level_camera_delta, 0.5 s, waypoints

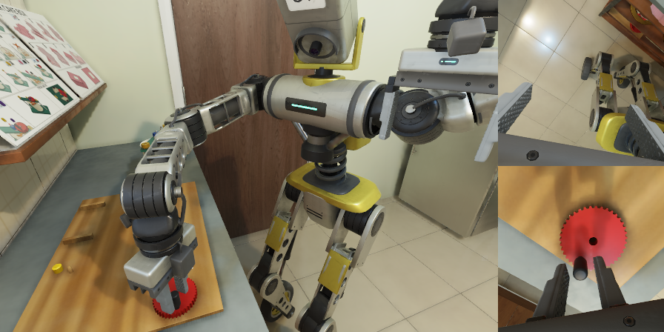R -141 390 289, 0 100 0, 37 0 93, 30. L 257 132 339, 0 100 0, -67 0 74, 110. Base. Camera 441, -1 44 90, 100 3 0

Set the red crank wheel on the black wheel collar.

R500514500500500500500 L501500500 B500500499
